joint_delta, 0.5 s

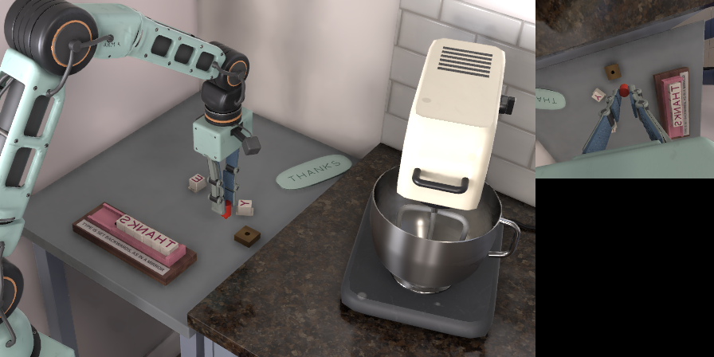R joints 9 26 -4 99 2 55 83, 516 -109 944, 0 -1 -100, -99 12 0, 19. Torso joints 312. Base. Camera -486 -730 1903, 70 37 -61, 49 -87 3

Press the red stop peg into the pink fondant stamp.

R376389523634485478653481 B500500500
